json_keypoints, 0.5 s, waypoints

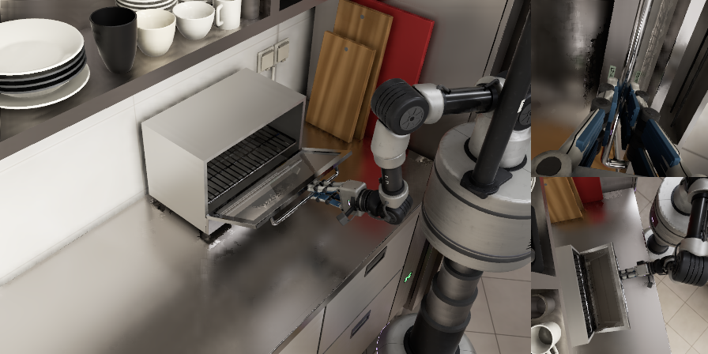R 351 317 136, 92 15 -35, 34 6 94, 11. Camera -501 1293 1259, 57 -51 -64, -64 -77 4
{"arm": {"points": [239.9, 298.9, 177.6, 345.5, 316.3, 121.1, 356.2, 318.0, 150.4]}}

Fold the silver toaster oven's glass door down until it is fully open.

{"arm": {"points": [230.6, 298.4, 85.4, 344.5, 316.8, 49.5, 349.5, 317.7, 76.4]}}
